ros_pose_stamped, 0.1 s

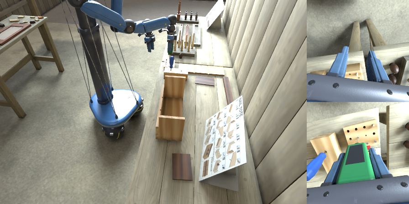R 520 215 196, 0 -1 -100, -34 94 -1, 46. L 327 237 120, 12 1 -99, 1 100 1, 40. Base. Camera 1114 -1119 993, -35 63 -69, 87 49 -1
right_pose: {position: {x: 0.5198, y: 0.2147, z: 0.1960}, orientation: {x: -0.171, y: 0.985, z: -0.003, w: 0.001}}
right_gripper: {position: 0.0461}
left_pose: {position: {x: 0.3265, y: 0.2373, z: 0.1203}, orientation: {x: 0.004, y: 0.998, z: 0.007, w: 0.060}}
left_gripper: {position: 0.0399}
base: {forward: 0.0000, left: 0.0000, turn_left: 0.000}

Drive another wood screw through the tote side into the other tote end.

right_pose: {position: {x: 0.5195, y: 0.2144, z: 0.1956}, orientation: {x: -0.170, y: 0.985, z: -0.004, w: 0.000}}
right_gripper: {position: 0.0364}
left_pose: {position: {x: 0.3271, y: 0.2374, z: 0.1203}, orientation: {x: 0.004, y: 0.998, z: 0.007, w: 0.059}}
base: {forward: 0.0000, left: -0.0001, turn_left: 0.000}
